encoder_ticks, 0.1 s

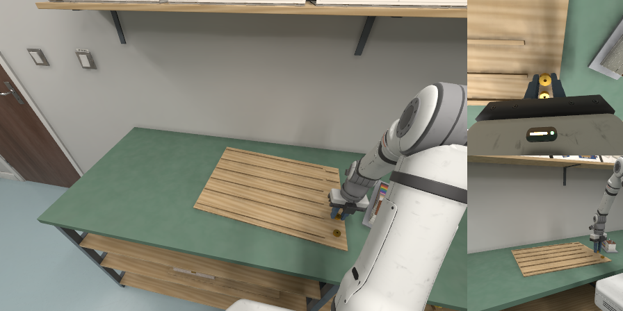R joints 17 29 119 0 32 -17, 499 -132 41, 0 0 -100, 0 -100 0, 24. Torso joints 507. Base. Camera 7 166 698, 75 15 -65, 19 -98 0
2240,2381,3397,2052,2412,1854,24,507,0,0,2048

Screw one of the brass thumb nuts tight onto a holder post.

2250,2331,3373,2052,2487,1815,12,507,0,0,2048
